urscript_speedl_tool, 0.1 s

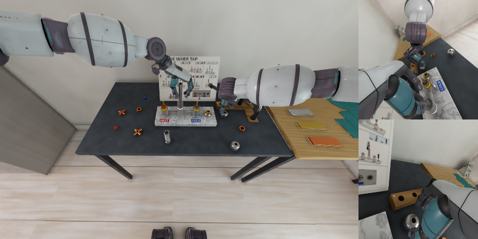R 303 557 532, 1 100 1, 78 -2 62, 60, tips 21 18 153, 34 98 154, 9 99 155. L 11 426 518, -1 100 0, -99 -1 -15, 30, tips 21 -33 154, 34 -83 155, 9 -83 155. Base. Head 1 52. Camera 1408, 0 78 62, 100 0 0

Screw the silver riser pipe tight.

speedl(in_tool([0.000, 0.000, 0.000, 0.00, 0.00, 0.00]), a=5) # right
rq_move(127) # right
set_thumb([0.000, 0.000, 0.000]) # right
set_index([0.000, 0.000, 0.000]) # right
set_middle([0.000, 0.000, 0.000]) # right
speedl(in_tool([0.002, -0.003, 0.003, -0.01, -0.01, -0.84]), a=5) # left
rq_move(192) # left
set_thumb([0.000, 0.000, 0.000]) # left
set_index([0.000, 0.000, 0.000]) # left
set_middle([0.000, 0.000, 0.000]) # left
set_base([0.000, 0.000, 0.00])
set_head([0.00, 0.00])
